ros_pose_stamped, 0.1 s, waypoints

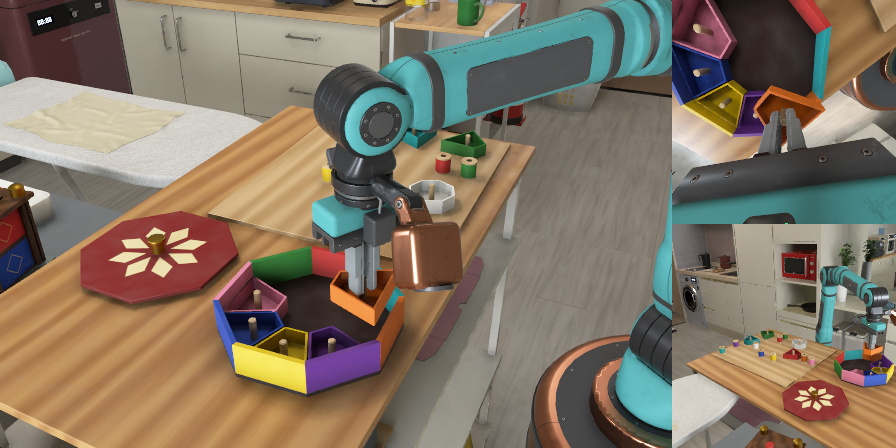R 517 490 100, 0 0 -100, -57 -82 1, 9. Base. Camera 288 1107 579, 34 -79 -52, -93 -38 -2
pose: {position: {x: 0.5165, y: 0.4901, z: 0.1003}, orientation: {x: 0.955, y: -0.297, z: -0.001, w: 0.002}}
gripper: {position: 0.0086}
base: {forward: 0.0000, left: 0.0000, turn_left: 0.000}

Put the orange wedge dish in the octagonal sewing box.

pose: {position: {x: 0.5167, y: 0.4907, z: 0.0878}, orientation: {x: 0.955, y: -0.297, z: -0.001, w: 0.003}}
gripper: {position: 0.0000}
base: {forward: 0.0005, left: 0.0008, turn_left: 0.000}
